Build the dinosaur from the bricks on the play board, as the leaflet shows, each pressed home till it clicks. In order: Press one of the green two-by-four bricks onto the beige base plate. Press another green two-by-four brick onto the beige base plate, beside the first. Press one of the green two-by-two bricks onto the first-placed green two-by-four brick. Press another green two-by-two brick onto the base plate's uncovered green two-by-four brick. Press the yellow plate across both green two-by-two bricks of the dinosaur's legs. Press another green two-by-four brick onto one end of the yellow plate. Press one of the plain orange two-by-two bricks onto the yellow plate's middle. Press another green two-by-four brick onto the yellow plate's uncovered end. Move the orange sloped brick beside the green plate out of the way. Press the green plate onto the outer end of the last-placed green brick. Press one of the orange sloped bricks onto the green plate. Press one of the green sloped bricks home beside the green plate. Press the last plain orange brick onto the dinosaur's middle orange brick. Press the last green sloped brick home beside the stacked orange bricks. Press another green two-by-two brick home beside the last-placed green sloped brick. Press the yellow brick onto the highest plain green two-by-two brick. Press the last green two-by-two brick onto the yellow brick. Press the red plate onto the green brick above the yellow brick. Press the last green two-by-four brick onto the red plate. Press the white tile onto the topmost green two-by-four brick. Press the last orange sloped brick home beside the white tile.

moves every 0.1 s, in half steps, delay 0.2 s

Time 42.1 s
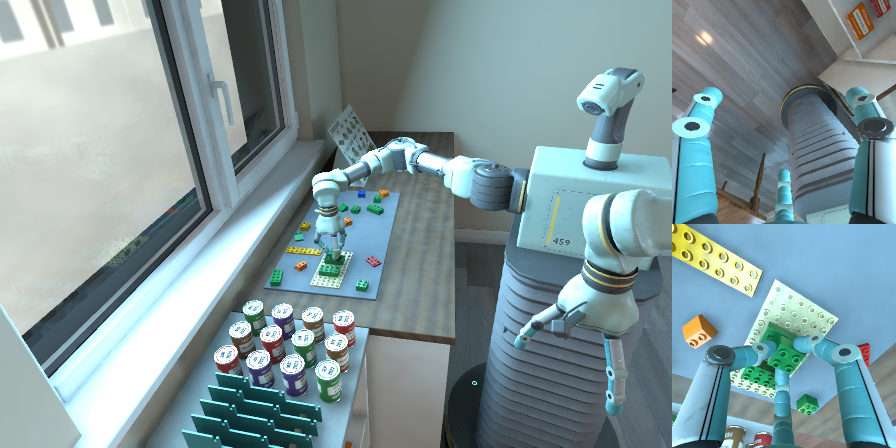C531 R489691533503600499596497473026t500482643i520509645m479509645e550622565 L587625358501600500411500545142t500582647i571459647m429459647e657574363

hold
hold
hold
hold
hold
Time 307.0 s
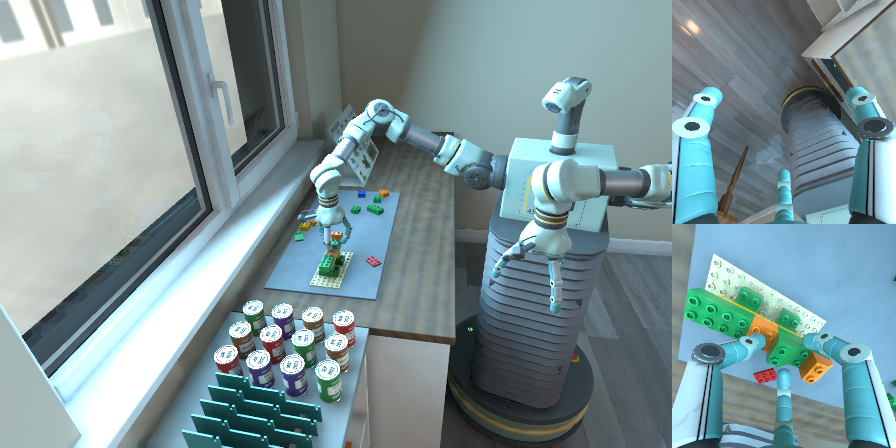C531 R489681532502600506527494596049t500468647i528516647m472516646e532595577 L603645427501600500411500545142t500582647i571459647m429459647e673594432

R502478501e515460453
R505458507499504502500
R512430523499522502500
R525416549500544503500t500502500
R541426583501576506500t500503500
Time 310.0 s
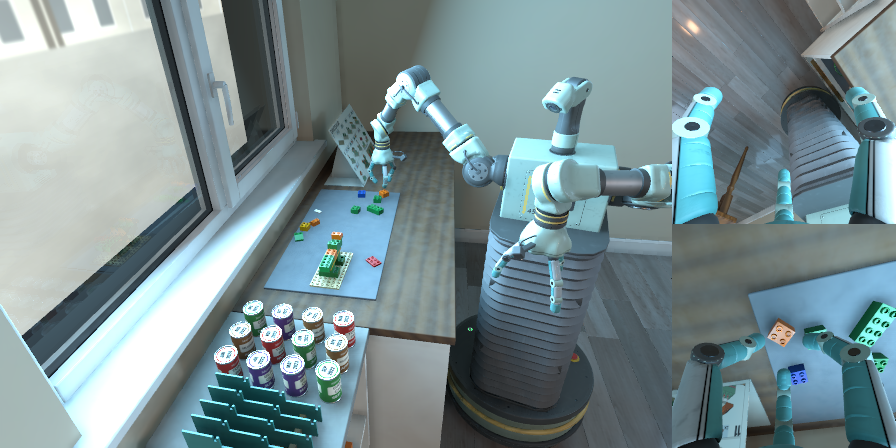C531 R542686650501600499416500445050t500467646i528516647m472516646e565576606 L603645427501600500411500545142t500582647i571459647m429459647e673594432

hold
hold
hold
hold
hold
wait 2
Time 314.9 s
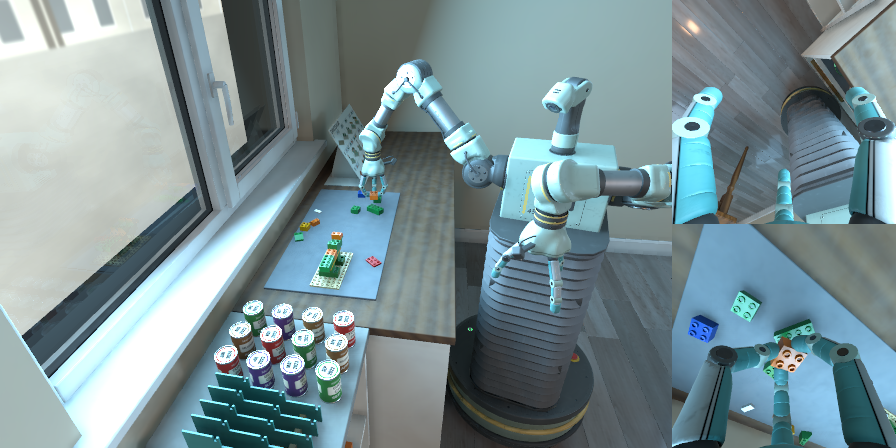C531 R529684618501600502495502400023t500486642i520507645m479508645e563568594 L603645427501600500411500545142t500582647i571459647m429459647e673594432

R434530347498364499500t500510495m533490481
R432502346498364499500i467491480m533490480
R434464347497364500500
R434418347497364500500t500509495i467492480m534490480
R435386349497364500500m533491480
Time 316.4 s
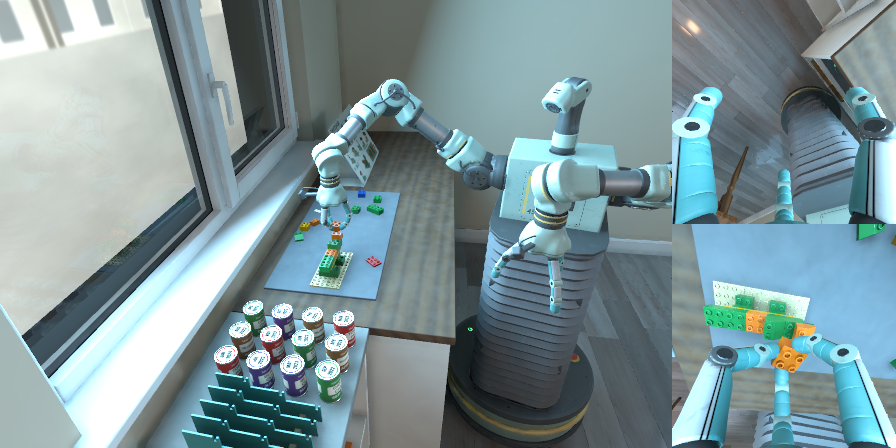C531 R490667532501600502552498585023t500486642i519508645m479509645e541580572 L603645427501600500411500545142t500582647i571459647m429459647e673594432

R496530486497486500500m532495483
R501518496t500503499
Rt500502499i469497483
Ri469497484m531496484
Rt500501500i469498484
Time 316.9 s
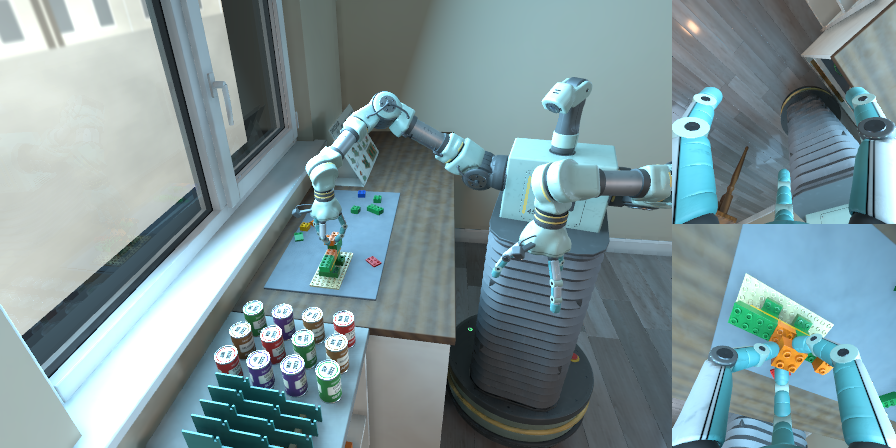C531 R486673524501600501528499596023t500485643i519508645m479509645e535586567 L603645427501600500411500545142t500582647i571459647m429459647e673594432

Ri470498484
Rm531497484
Rt500500499
Ri470498485m530497485
hold
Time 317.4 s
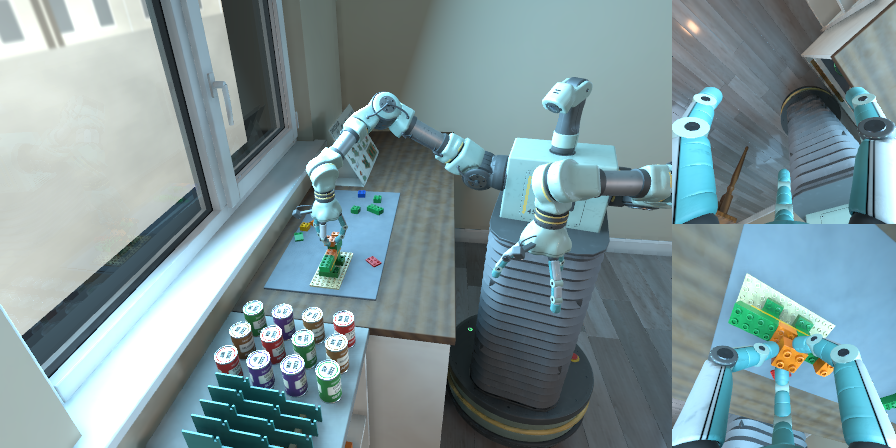C531 R487674524501600501528499596024t500485643i520508645m479509645e535586567 L603645427501600500411500545142t500582647i571459647m429459647e673594432

Rt500502500i467496482m533494482
Rt500514492i472487482m529486482
R503496500503500500500i471486482
R502496491510502498500t500511493i472488482m529487483
R500498482518502497500t500510494i472489483
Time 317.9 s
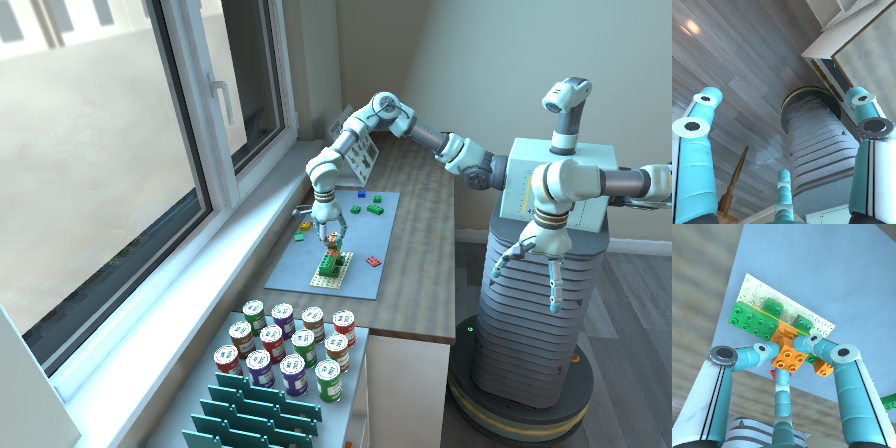C531 R487674524501600501528499596023t500486642i520508645m479509645e535586567 L603645427501600500411500545142t500582647i571459647m429459647e673594432

R501506480518502497500t500511494i471490483m529488483
R501516486i470489482m530488482
R504524495t500512493
R503524503
R503520505
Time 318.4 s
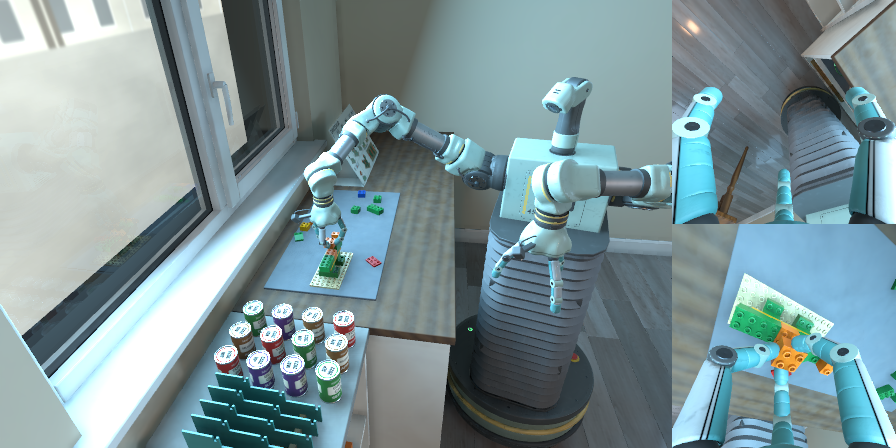C531 R486675522502600509529490595023t500486642i520507645m479508645e534586559 L603645427501600500411500545142t500582647i571459647m429459647e673594432

R505514504
R503512503
R504510501
Ri469490482m531489482
hold
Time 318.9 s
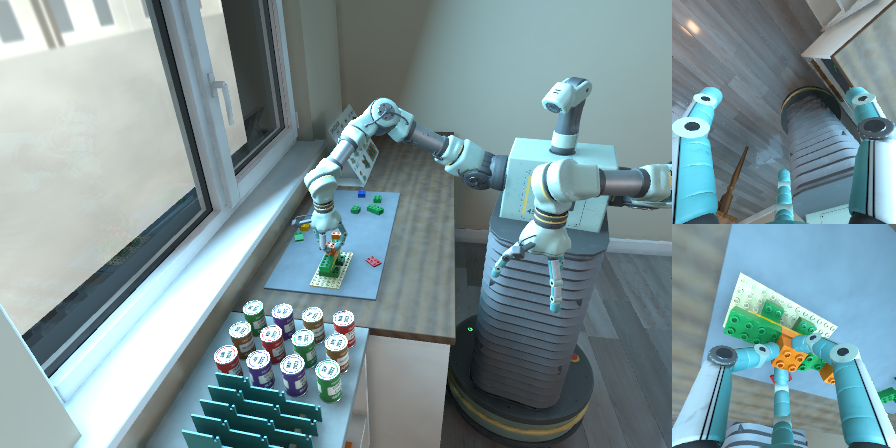C531 R486679522502599510529490595022t500486642i520507645m479508645e533588558 L603645427501600500411500545142t500582647i571459647m429459647e673594432

R503500503
hold
hold
R503500503
hold
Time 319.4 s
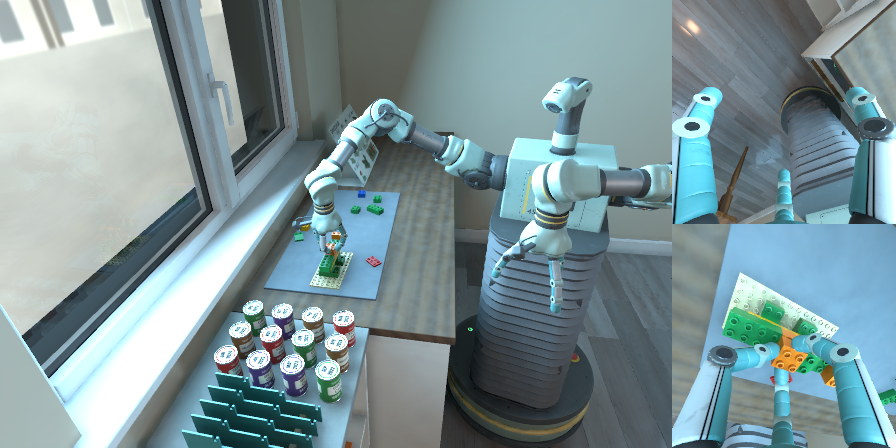C531 R486680522502599510529490595022t500486642i520507645m479508645e532589558 L603645427501600500411500545142t500582647i571459647m429459647e673594432

Rt500512494i469491482
hold
hold
R503496503
R503492503
R503490503t500511494i469492482m531490482
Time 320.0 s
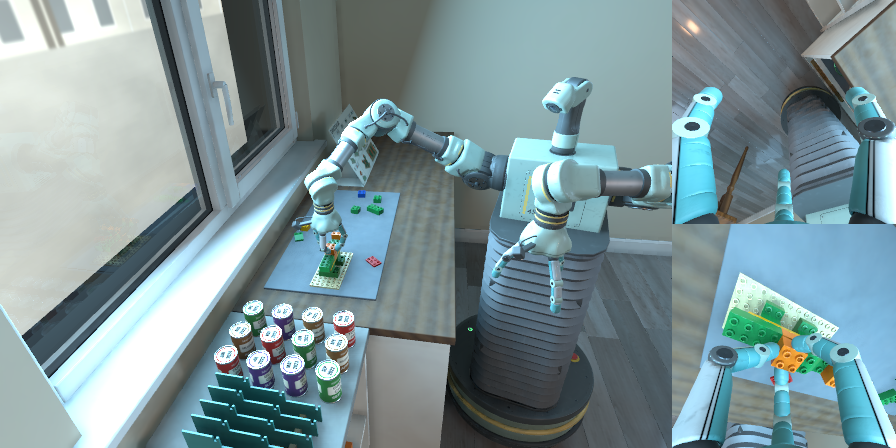C531 R486680522502599510529490595023t500486642i520507645m479508645e532589558 L603645427501600500411500545142t500582647i571459647m429459647e673594432

R505492504
R503498503
R503504503
R503506503t500510495i470492483m531491483
R503504503500502500500
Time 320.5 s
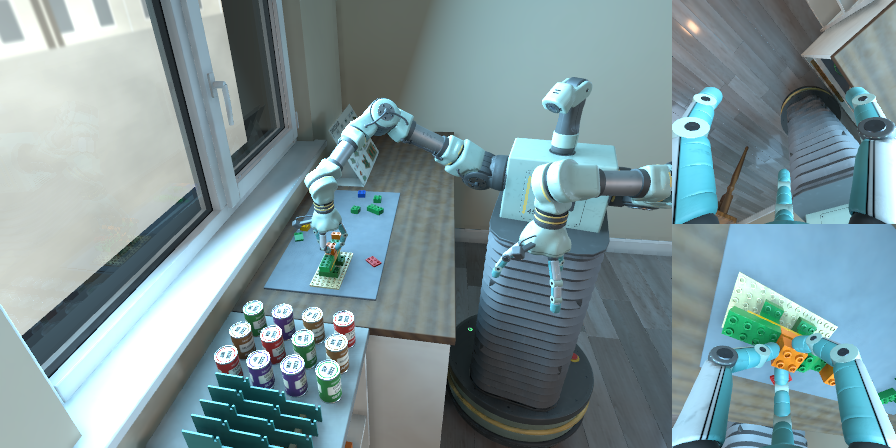C531 R486680522502599510529490595023t500486642i520507645m479508645e533588558 L603645427501600500411500545142t500582647i571459647m429459647e673594432

R503500503
Rt500509495m530491483
hold
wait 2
R503504503
R503510503
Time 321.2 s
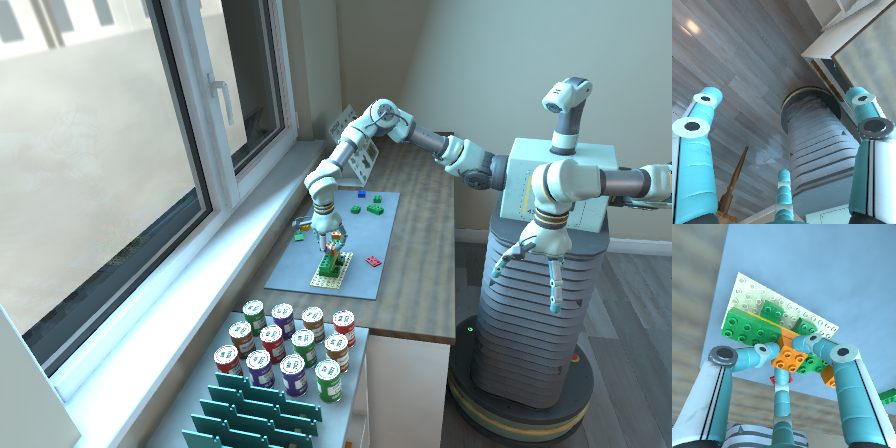C531 R486680522502599510530490595023t500486642i520507645m479509645e532589558 L603645427501600500411500545142t500582647i571459647m429459647e673594432

R503514503
R503518503
hold
Rt500508496i469493483m531491482
Rm531491483
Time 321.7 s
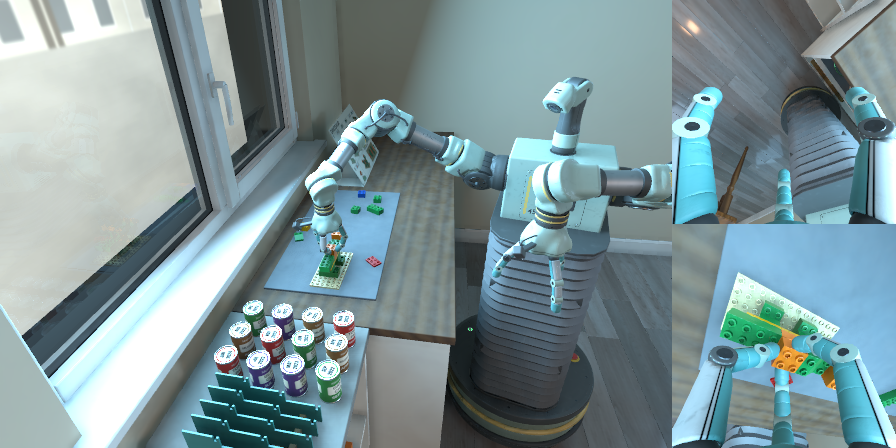C531 R486681522502599510530490595022t500486642i520507645m479509645e532589558 L603645427500600500411500545142t500582647i571459647m429459647e673594432

Rt500509495
Ri469492482
hold
Rm531491482
Ri468492482m532491482
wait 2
R502506504t500504498i483494493m517494493
R502500504t500499500i499500500m501500500
R503498503t500499500i501501500m499501500
R503496503
Rt500499500i501501500m500501500
Rt500497501i502502500m499501500
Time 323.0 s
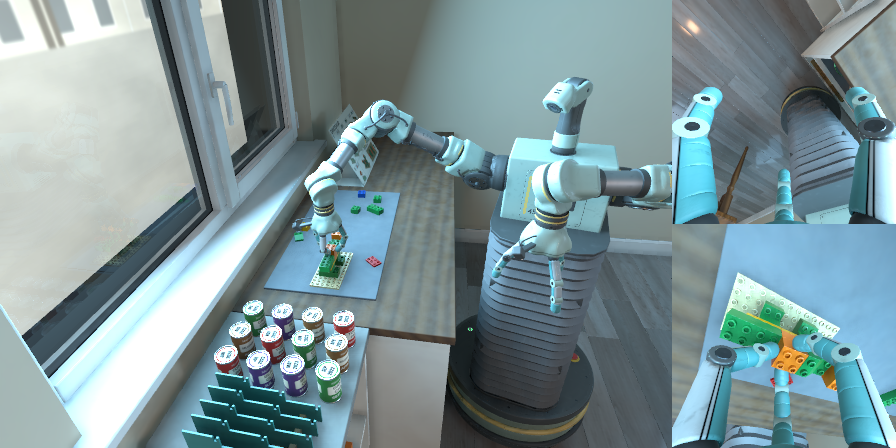C531 R486682522503599510530490595026t500485642i521508645m477510645e532590558 L603645427501600500411500545142t500582647i571459647m429459647e672594432

Rt500488503i505505501m496505501
Rt500484504i504506501m495507501
Rt500482505m497505501
R503496503i501503501m500501501
R500480503500502500500t500493502
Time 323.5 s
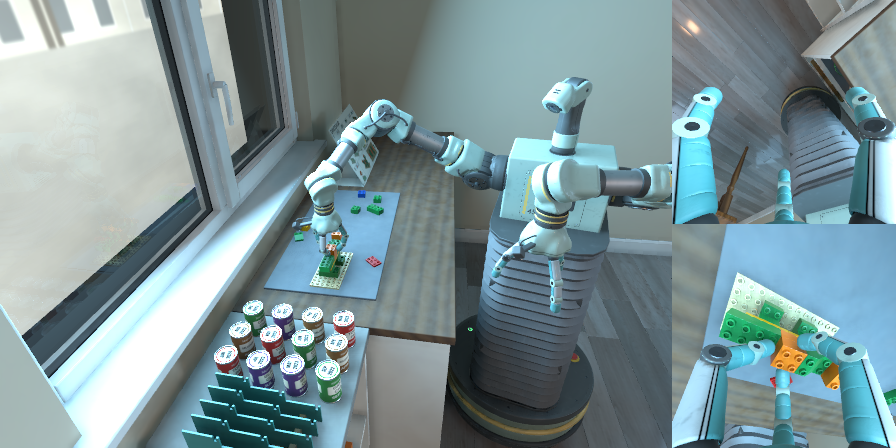C531 R486681522502599510530490595039t500476644i526512646m474514646e532589558 L603645427501600500411500545142t500582647i571459647m429459647e673594432

R498462506500510503500t500493502
R488434521501534506500t500495502
R479418542502560510500t500495501i504502500m496502500
R470428566503592513500t500499500
R460450581503614515500t500501499i503502500m497502500
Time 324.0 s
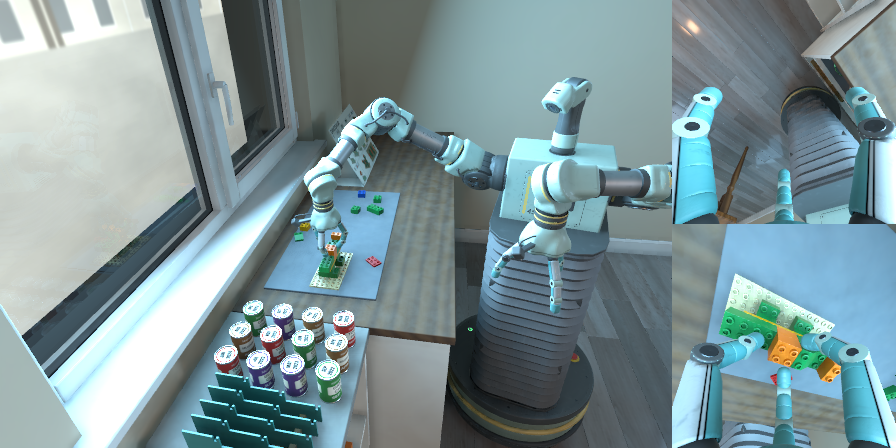C531 R486677523502599510534490593048t500465647i527515647m473515647e533587559 L602645427501600500411500545142t500582647i571459647m429459647e673594432

R452474593503630518500
R448488595503638518500
R447494596504640521500
R449496598504640521500
R449496598502640523500
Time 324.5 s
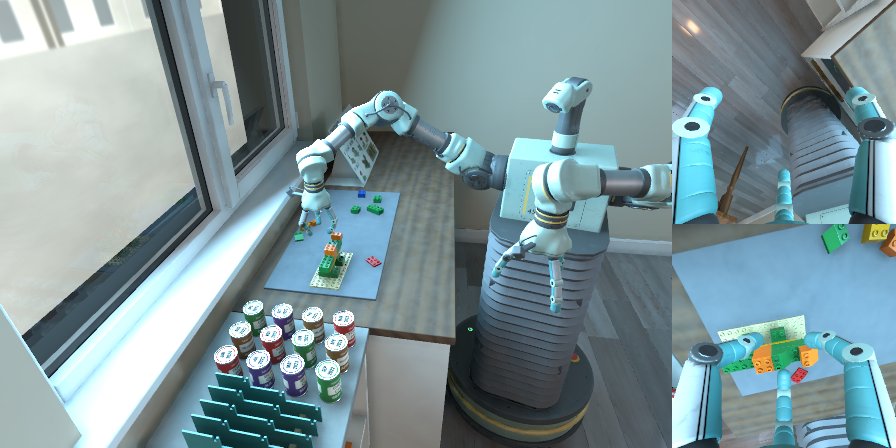C531 R478668537500599511587495549054t500465647i530517647m470517647e536584562 L603645427501600500411500545142t500582647i571459647m429459647e673594432

R449496598499640523500
R449498598499640523500
R449504598499640523500
R449524598498640524500
R451548594498636524500
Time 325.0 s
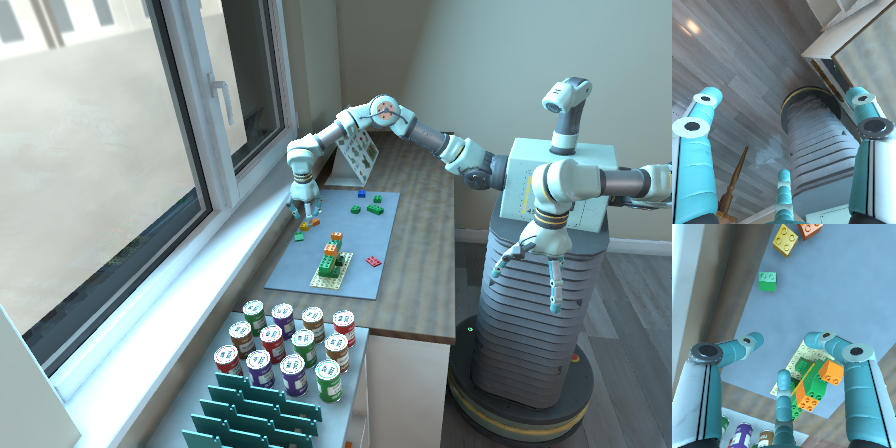C531 R467668555497599512592507461054t500465647i530517647m470517647e534587564 L603645427501600500411500545142t500582647i571459647m429459647e673594432

R457582584498618522500
R466606567499596517500
R479602545498564512500
R490582525
R498548512499516504500
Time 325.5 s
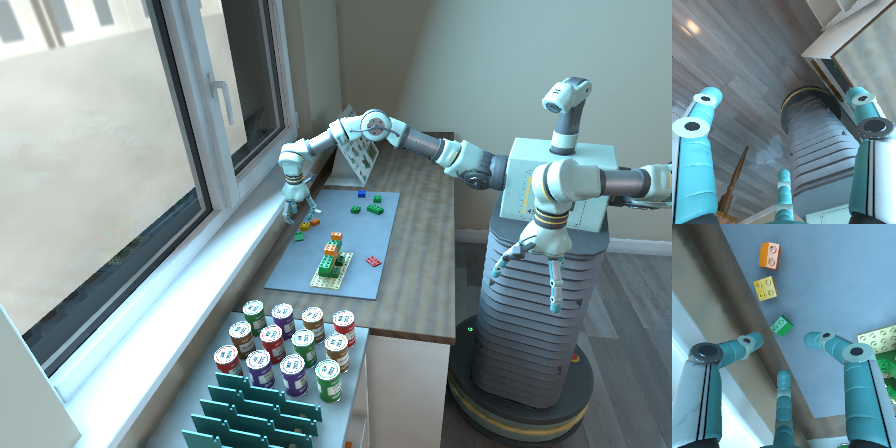C531 R458679572495599515532515407054t500465647i530517647m470517647e528598565 L603645427501600500411500545142t500582647i571459647m429459647e673594432

hold
R506508502
hold
hold
hold
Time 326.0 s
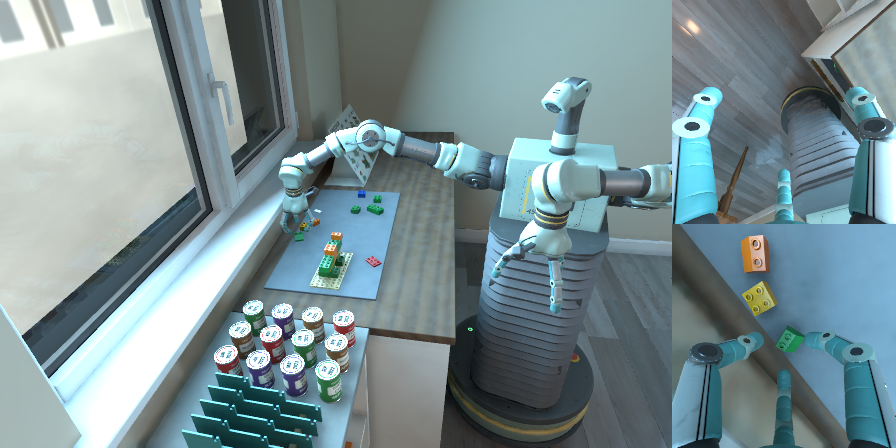C531 R456690575494599515516516403054t500465647i530517647m470517647e525605566 L603645427501600500411500545142t500582647i571459647m429459647e673594432

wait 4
R504494501
hold
hold
hold
R506500499
R504506498
R504518498
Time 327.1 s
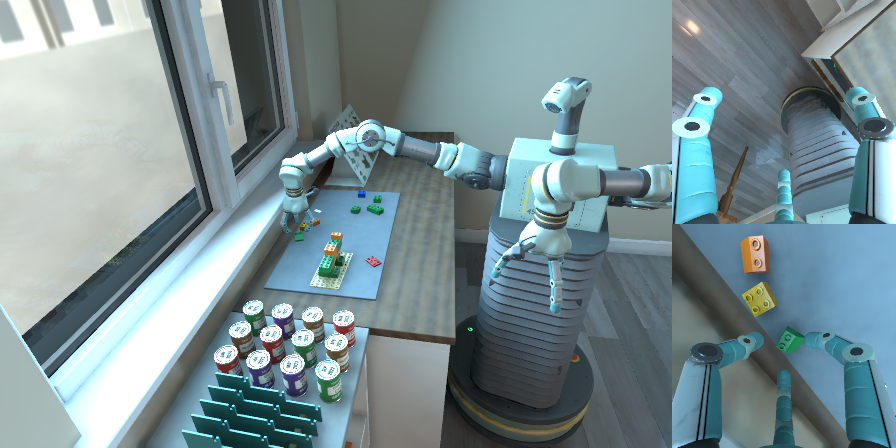C531 R456690575494599515516516403054t500465647i530517647m470517647e525605566 L603645427501600500411500545142t500582647i571459647m429459647e673594432

R504526501
R503532503
R503534503
R504528501
R504520501
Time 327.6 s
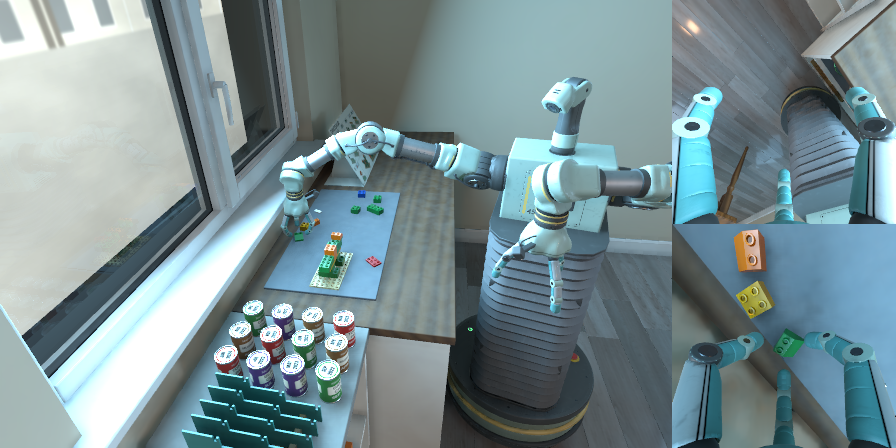C531 R456693574494599515516516403054t500465647i530517647m470517647e525607566 L603645427501600500411500545142t500582647i571459647m429459647e673594432

hold
hold
hold
R504498501t500505500i496498500m504498500
Rt500512500i489494500m511494500
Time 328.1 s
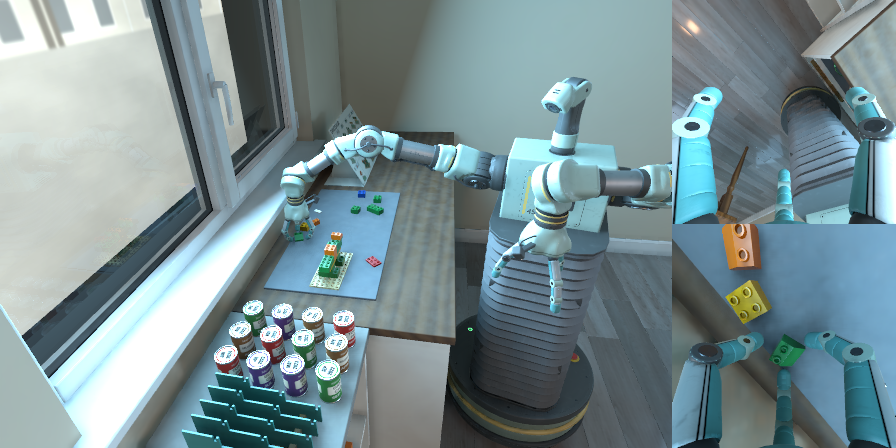C531 R456698575494599515516516403054t500465647i530517647m470517647e524610566 L603645427501600500411500545142t500582647i571459647m429459647e673594432

Rt500512500m511494500
Rt500506500i495497500m505497500
Rt500503499i495497498m505497498
Rt500505497i490495495m510495495
Rt500509496i486493493m514493493
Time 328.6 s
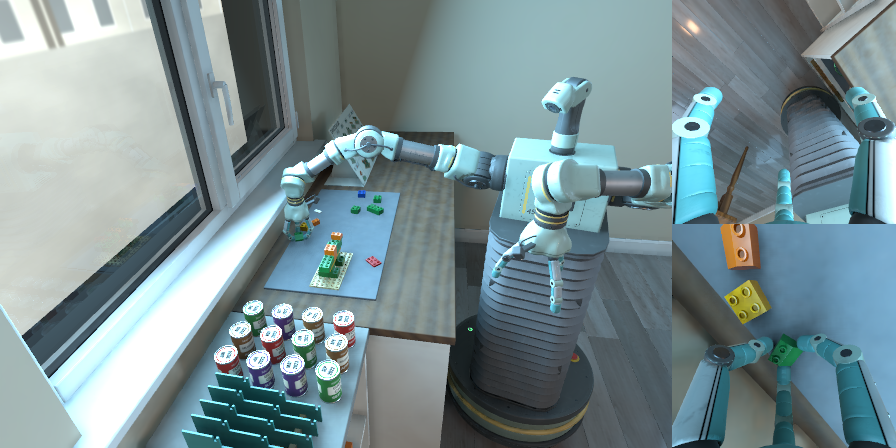C531 R456698575494599515516516403034t500477647i523512647m478512647e524610566 L603645427501600500411500545142t500582647i571459647m429459647e673594432

hold
Rt500506497
hold
hold
R504492501
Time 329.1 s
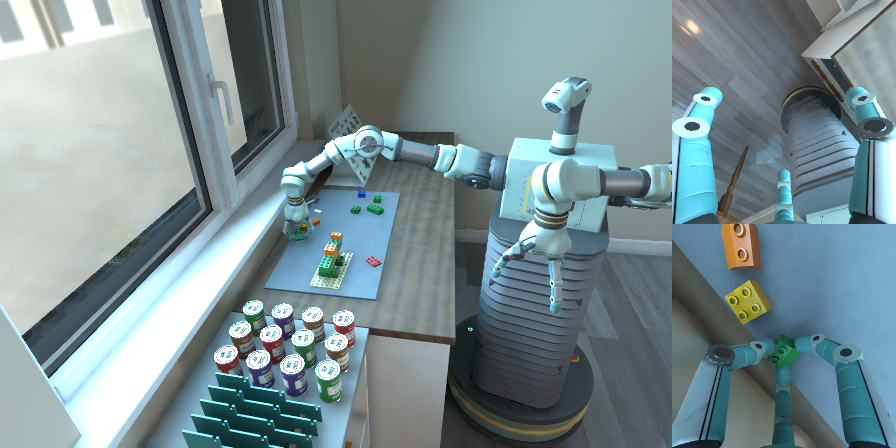C531 R456698575494599515516516403029t500480645i521510646m479510646e524610566 L603645427501600500411500545142t500582647i571459647m429459647e673594432

R506488499t500505498
R507488498
R513490497
R521494494e506482487
R529494490e507474488
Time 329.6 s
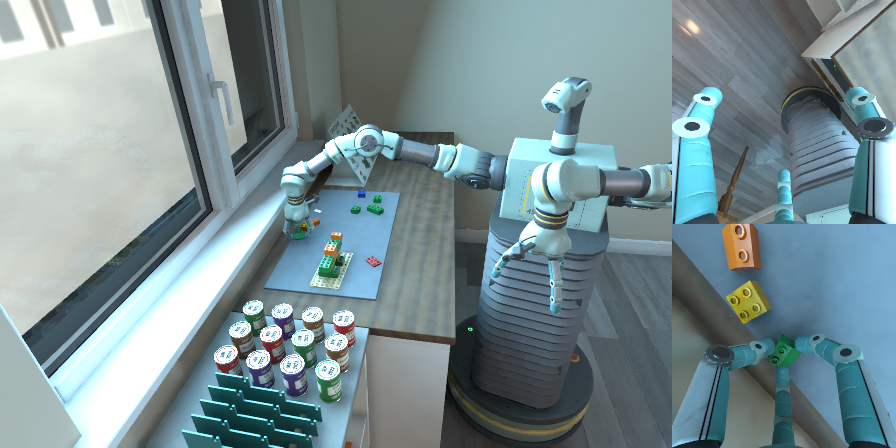C531 R456697574494599515516516403029t500480645i521510646m479510646e524609566 L603645427501600500411500545142t500582647i571459647m429459647e673594432

R537496486
R543494486
R544496484
R541496487
R533496488
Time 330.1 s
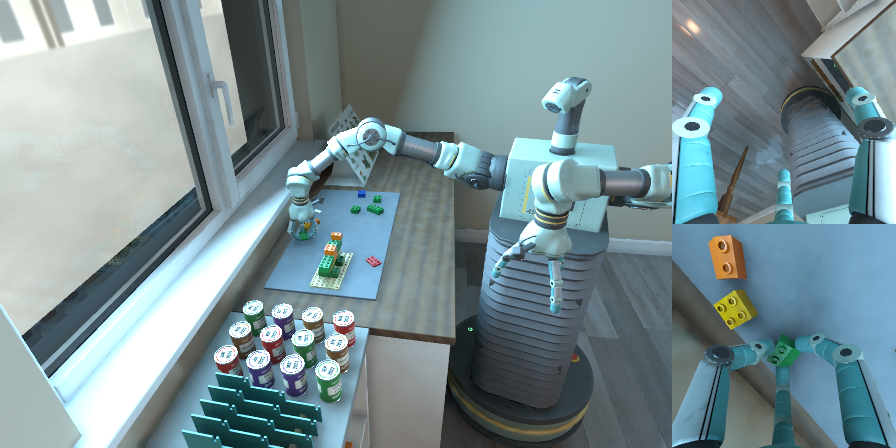C531 R461697572494599515516516403029t500480645i521510646m479510646e526603565 L603645427501600500411500545142t500582647i571459647m429459647e673594432

R526498493
R517500495i486496494m514496494
R511502499
R506502499
hold
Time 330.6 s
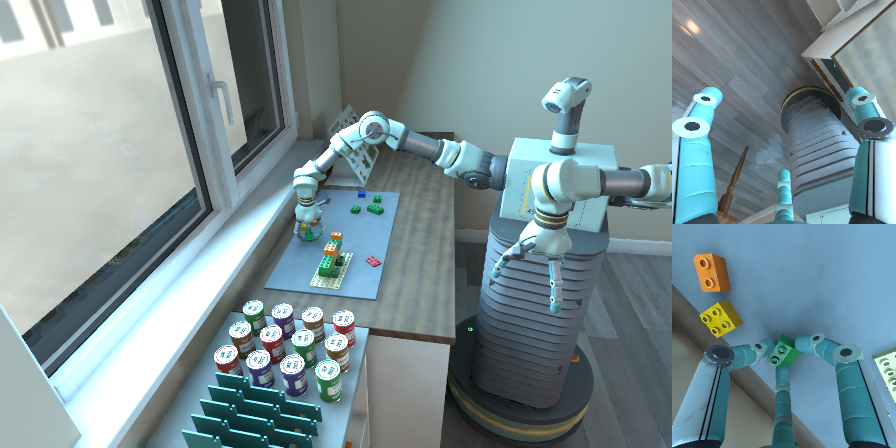C531 R466697570494599515516516403029t500480645i521510646m479510646e528598564 L603645427501600500411500545142t500582647i571459647m429459647e673594432

hold
hold
Rt500504499i489497496m511497496
Rt500501500i496499499m504499499
Rt500499500i501500500m499500500
Rt500498500i502501500m498501500
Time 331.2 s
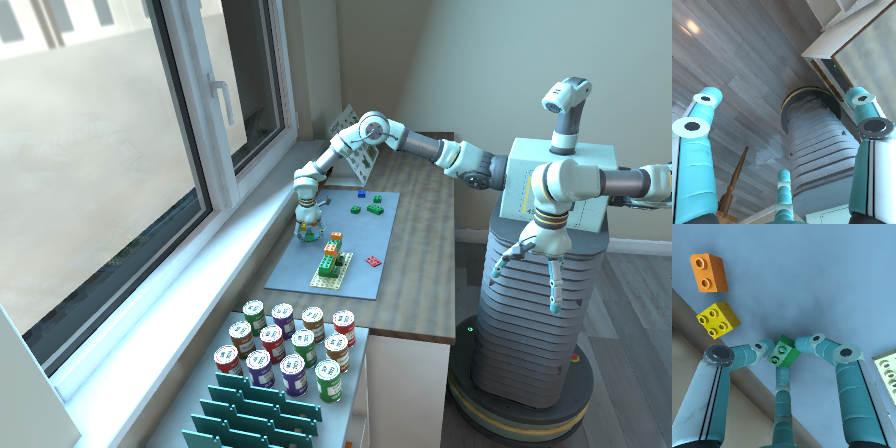C531 R466698570494599515516516403029t500480645i521511646m479510646e528598564 L603645427501600500411500545142t500582647i571459647m429459647e673594432

Rt500497500i502502500m498502500
Rt500496500i503502500m497502500
Rt500492501i505504500m495504500
Rt500492501
Rt500494501m497503500
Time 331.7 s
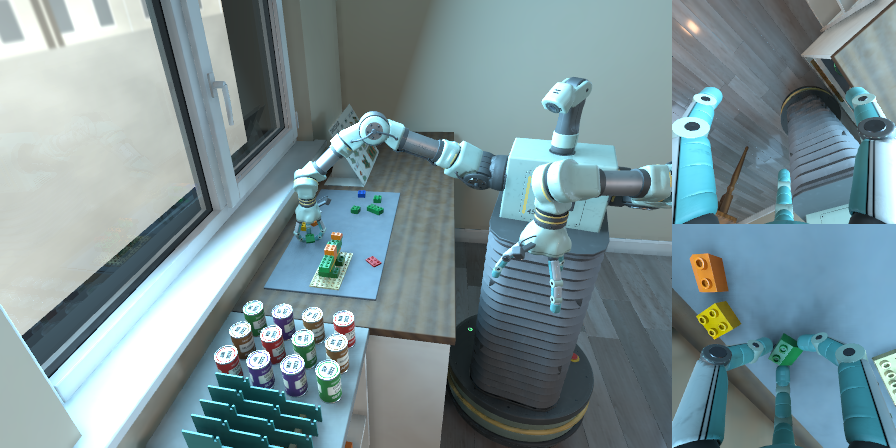C531 R466698570494599515516516403036t500476645i524512646m476512646e528598564 L603645427501600500411500545142t500582647i571459647m429459647e673594432

hold
Rt500496500i502502500m498502500
Rt500497500
R503494503
R503484503
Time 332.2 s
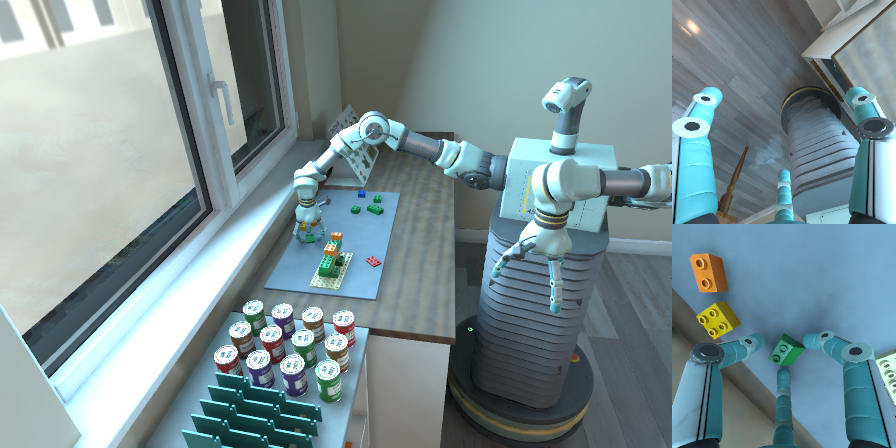C531 R466698570494599515516516403050t500467646i529516646m471516646e528598564 L603645427501600500411500545142t500582647i571459647m429459647e673594432

R503472503
R504458501
R504450501
R503458500
R503472500
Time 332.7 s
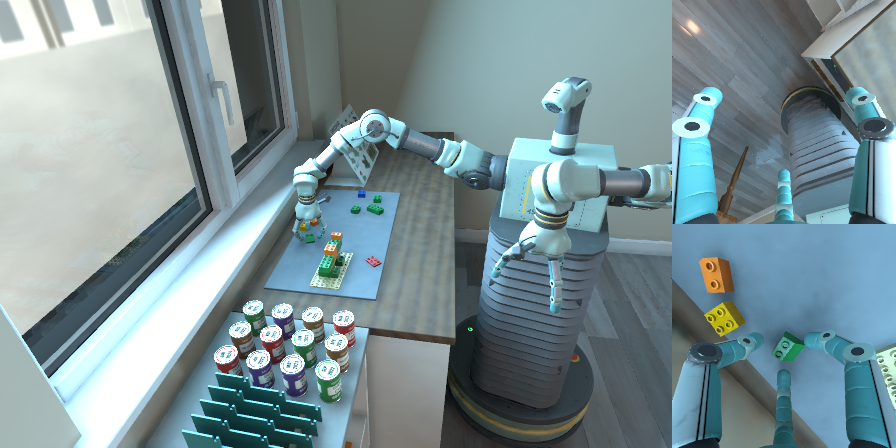C531 R467694570494599515516516403053t500465646i530517646m470517646e529597564 L603645427501600500411500545142t500582647i571459647m429459647e673594432

hold
hold
hold
hold
hold
Rt500493502i506504502m494504502
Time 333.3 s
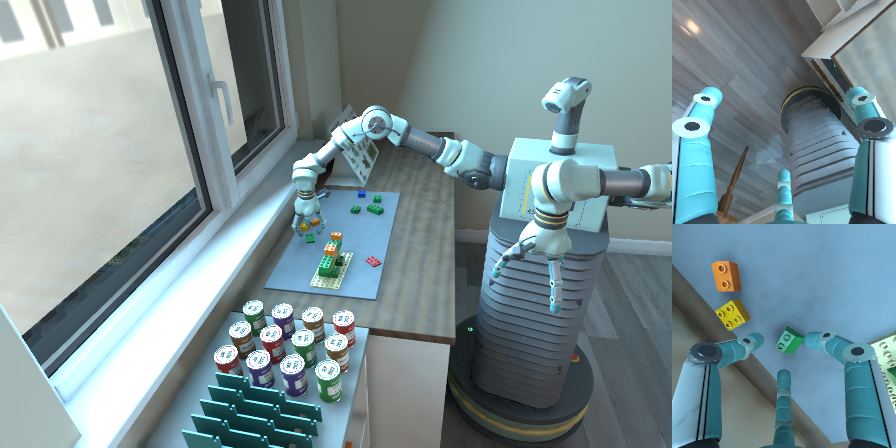C531 R466690570494599515516516403053t500465646i530517646m470517646e530594564 L603645427501600500411500545142t500582647i571459647m429459647e673594432

Rt500482504i519511504m481511504
Rt500463502i530518502m471517502
Rt500462499i530517499m470517499
Rt500476497i523513496m476514496
Rt500487497
Rt500494498
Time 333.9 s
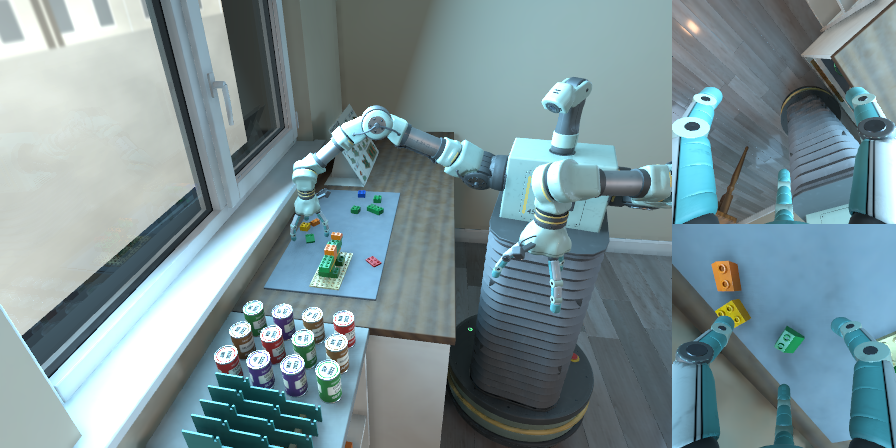C531 R466690570494599515516516403130t500425649i562536649m438536649e530594564 L603645427501600500411500545142t500582647i571459647m429459647e673594432

hold
R504494501500498500500t500506500i496498500m503498500
R504490501500488500500t500514500i489494500m510494500
R506482499501470496500m510494500
R507470501501442493500t500509500i490495500m509495500
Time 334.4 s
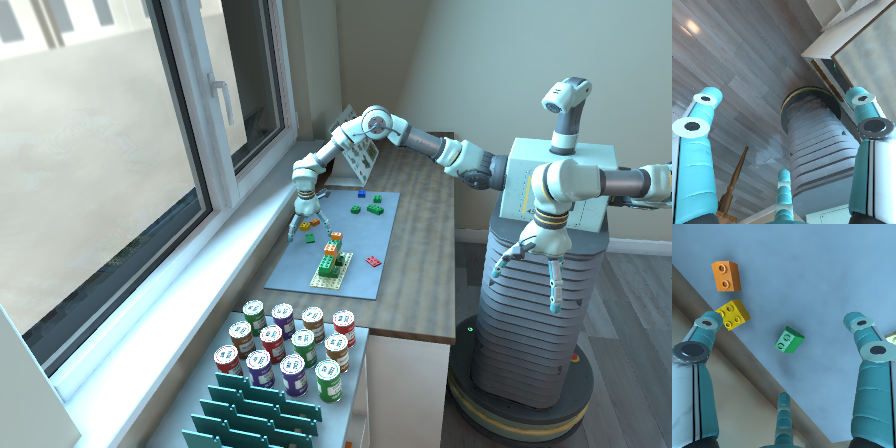C531 R467690570494599515517516403141t500421647i568539647m432540647e530594564 L603645427501600500411500545142t500582647i571459647m429459647e673594432

R508460499500414487500t500506500i490494500m509495500
R510460498500390484500t500505500i490494500m510495500
R511466499501378483500t500505500i490494500m509495500
R510476498501370483500t500507500i490494500m509494500
R508486499501368483500t500508500i490494500m509494500
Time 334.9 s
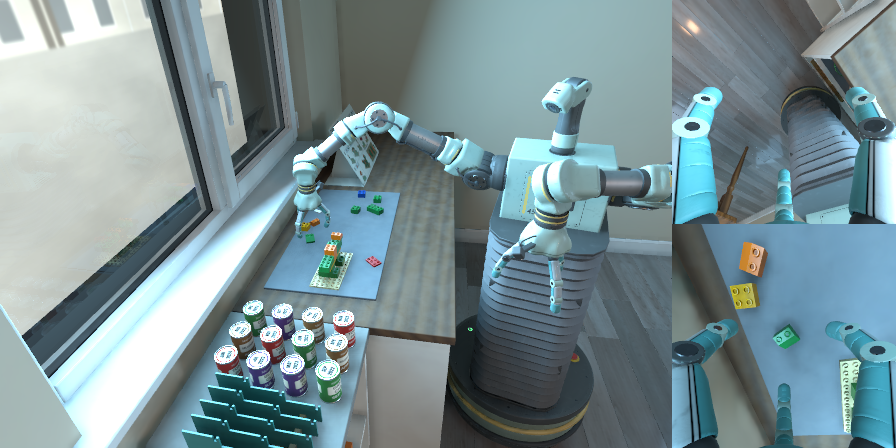C531 R467685570494599512558513420106t500436647i551529647m448531647e532592569 L603645427501600500411500545142t500582647i571459647m429459647e673594432

R507492498500366484500t500508500i490494497m510494500
R506494499499366486500t500508499i490494492m510494496
R506496499499366486500t500508500i489494489m510494492
R504496501499366489500t500508500i495498494m511494488
R502498501499366489500t500512494i496498494m504498494
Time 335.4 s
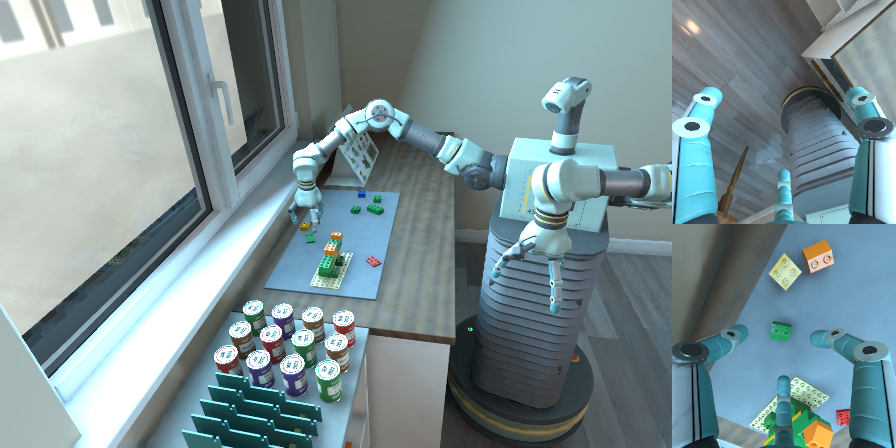C531 R468683569496600508600505492073t500448647i534519641m463521645e533593577 L603645427501600500411500545142t500582647i571459647m429459647e673594432

R500496500498364490500t500512491i497498496m504498494
R499496502498364490500t500511488
R499496502496364492500t500507495i498499499m502499498
R497496503495364493500t500503501i495497497m505497497
R497498500495368493500t500499501i500500499m500500499
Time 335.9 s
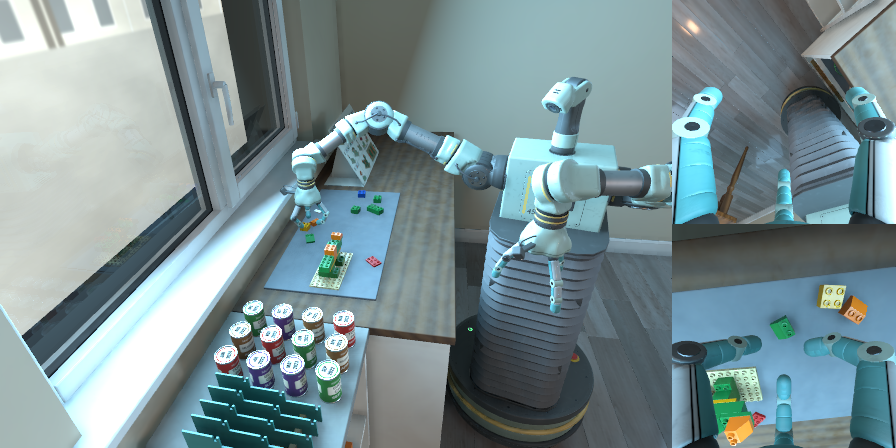C531 R468683569497600505576499565051t500464638i528516633m472516634e533597584 L603645427501600500411500545142t500582647i571459647m429459647e673594432

R496498502495378496500t500501496
R496502502495394496500t500501496
R499512502497424497500t500501497
R500526503498452499500
R502538501
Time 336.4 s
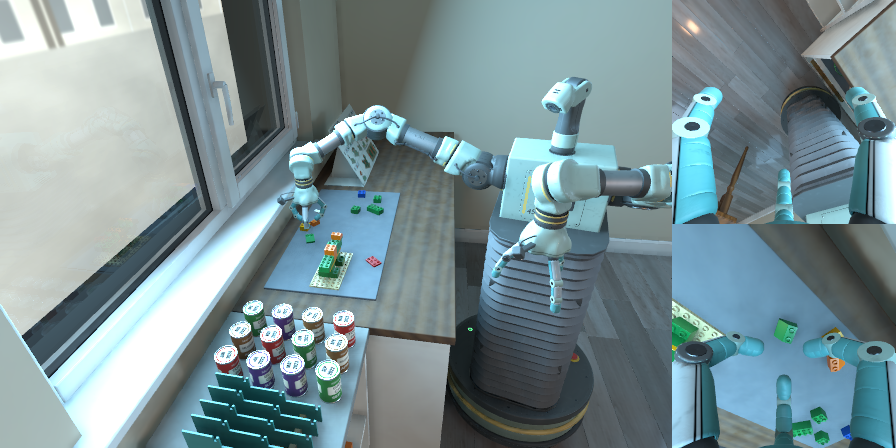C531 R467683569500600500499500600047t500468633i527516632m473516632e532602587 L603645427501600500411500545142t500582647i571459647m429459647e673594432

R502546501
R504544501
R504534501
hold
R504508501
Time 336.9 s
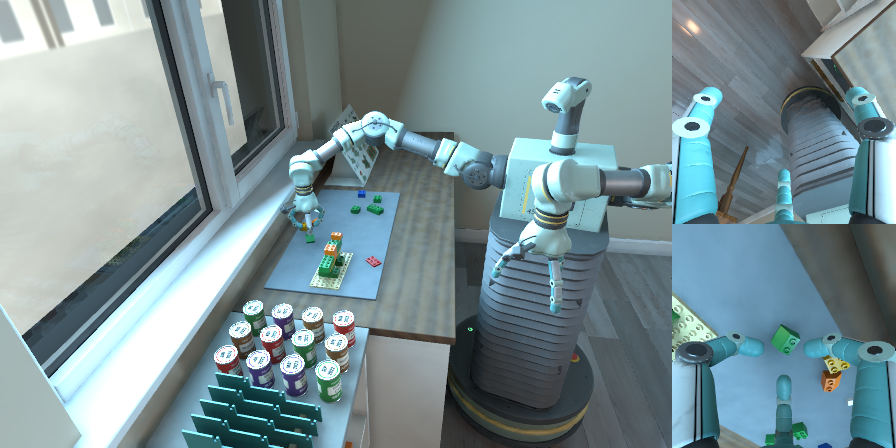C531 R467691569500600500484500599047t500468633i527516632m472516632e531607588 L603645427501600500411500545142t500582647i571459647m429459647e673594432

hold
hold
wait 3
R503508500
R503522500
R503536500500502500500
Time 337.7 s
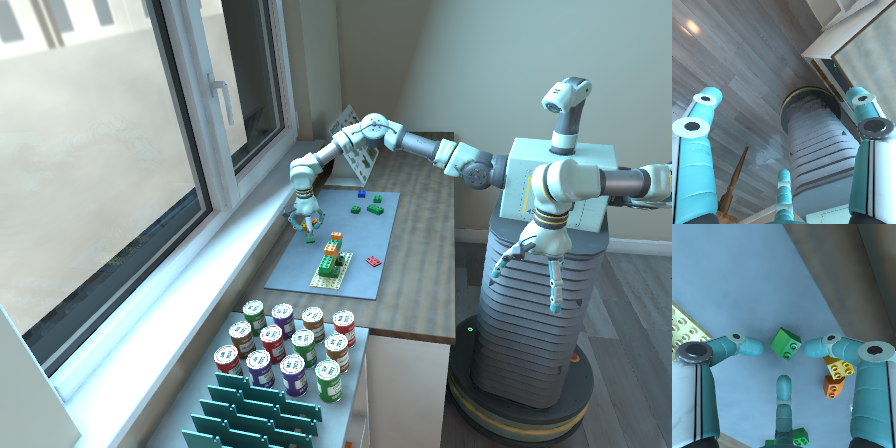C531 R467693569500600500484500599047t500468633i527516632m472516632e530608588 L603645427501600500411500545142t500582647i571459647m429459647e673594432

R504542501
R504536501
R504526501
R504514501
hold
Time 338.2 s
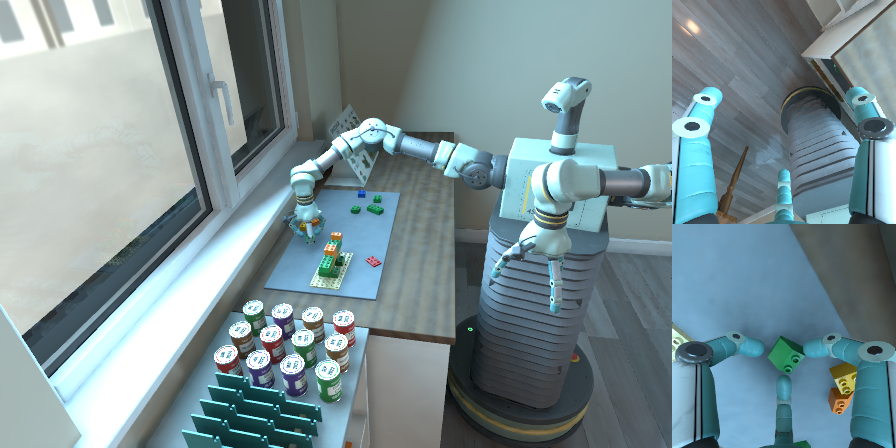C531 R467700569500600500484500599047t500468633i527516632m472516632e529612588 L603645427501600500411500545142t500582647i571459647m429459647e673594432

hold
Rt500504500i497498501m504498501
Rt500511500i490494501m510494501
Ri490494500m510494500
Rt500505500i494496500m505497500
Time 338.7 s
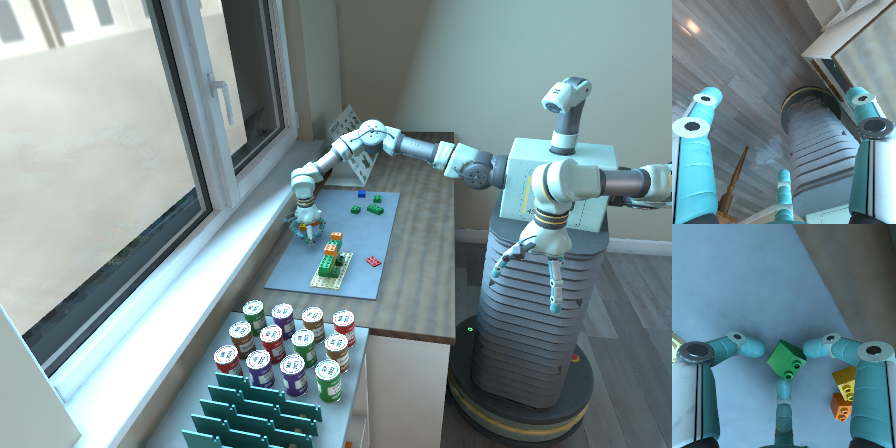C531 R467702569500600500485500599043t500470633i526515633m474515633e529614588 L603645427501600500411500545142t500582647i571459647m429459647e673594432

Rt500503500i500501499m500501499
hold
Rt500503500
Rt500501500i498500499m502500499
Rt500500498i495497497m506497497
Rt500503496i490494494m510494494
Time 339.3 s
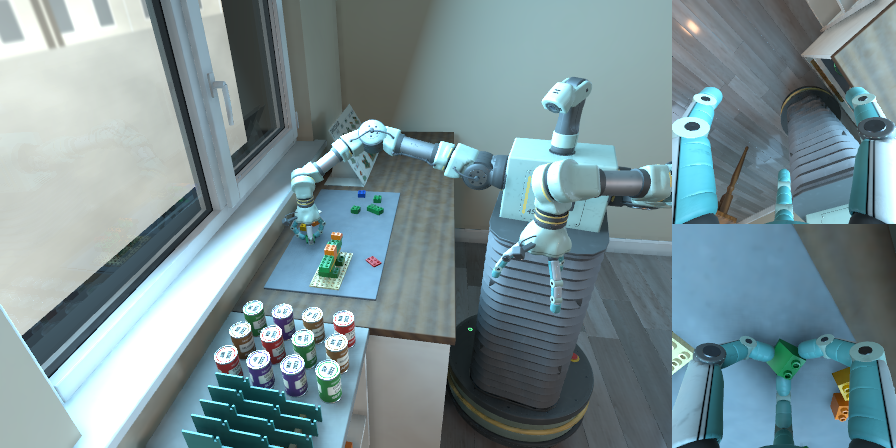C531 R467702569500600500485500599032t500480633i523513633m477513634e529614588 L603645427501600500411500545142t500582647i571459647m429459647e673594432

Rt500507495i486492492m514492492
Ri486494492
hold
Rm515495492
hold
hold
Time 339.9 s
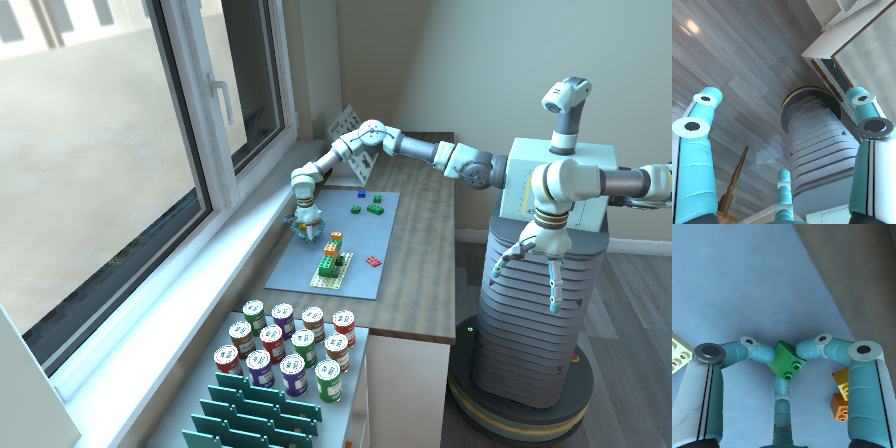C531 R467702569500600500485500599030t500480632i522510632m478510632e529614588 L603645427501600500411500545142t500582647i571459647m429459647e673594432

R509482486499502502500
R515462469499506502500
R526426433499514502500
R536392403500522500500
R544366373500530500500
R551360356500534500500
